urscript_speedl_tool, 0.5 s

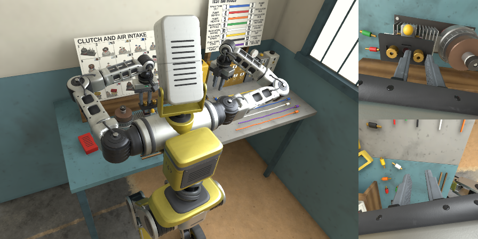R 267 719 1027, 0 100 0, 70 0 -72, 27. L -84 782 942, 0 100 0, -93 0 -36, 28. Base. Camera 1696, 7 68 73, 99 -10 0

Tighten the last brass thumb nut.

speedl(in_tool([0.000, 0.000, 0.000, 0.00, 0.00, 0.00]), a=5) # right
rq_move(193) # right
speedl(in_tool([0.000, 0.000, 0.002, 0.00, 0.00, 0.00]), a=5) # left
rq_move(255) # left
set_base([0.000, 0.000, 0.000])
